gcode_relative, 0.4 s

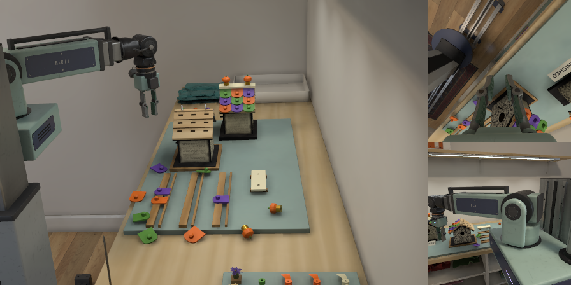R 398 -351 142, 0 0 -100, 69 -73 0, 24. Base. Camera -1417 -718 730, 93 8 -36, 6 -100 -5

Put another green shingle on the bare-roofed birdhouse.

M100 (base) -92.1 0.2 0.0
